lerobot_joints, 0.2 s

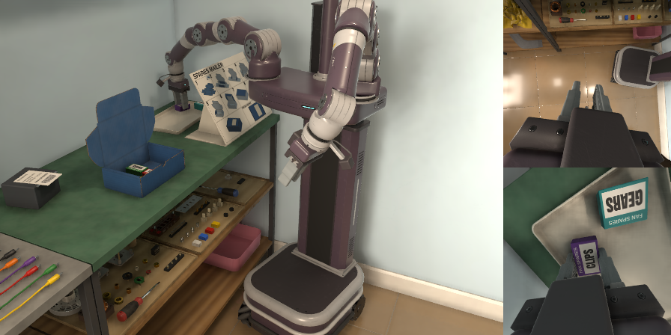R joints 97 78 11 37 -7 54 90, -32 -735 27, -10 1 -99, 5 100 1, 39. L joints 22 51 1 77 -149 -64 50, 532 270 212, 3 -49 -87, -100 0 -4, 25. Torso joints 761. Base. Camera 1357 844 731, -69 -58 -44, -64 77 0
{"right_j1.pos": 97.3, "right_j2.pos": 78.3, "right_j3.pos": 11.3, "right_j4.pos": 36.9, "right_j5.pos": -7.1, "right_j6.pos": 53.8, "right_j7.pos": 89.6, "right_grip.pos": 41, "left_j1.pos": 22.4, "left_j2.pos": 51.1, "left_j3.pos": 1.5, "left_j4.pos": 77.1, "left_j5.pos": -149.0, "left_j6.pos": -64.0, "left_j7.pos": 49.9, "left_grip.pos": 26, "t1.pos": 761.1, "forward.pos": 0.0, "left.pos": 0.0, "turn_left.pos": 0.0}

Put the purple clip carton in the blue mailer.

{"right_j1.pos": 97.3, "right_j2.pos": 78.5, "right_j3.pos": 11.2, "right_j4.pos": 36.7, "right_j5.pos": -7.1, "right_j6.pos": 53.9, "right_j7.pos": 89.6, "right_grip.pos": 30, "left_j1.pos": 22.4, "left_j2.pos": 51.1, "left_j3.pos": 1.5, "left_j4.pos": 77.1, "left_j5.pos": -149.0, "left_j6.pos": -63.9, "left_j7.pos": 49.9, "left_grip.pos": 26, "t1.pos": 761.1, "forward.pos": -0.1, "left.pos": -0.2, "turn_left.pos": 0.0}
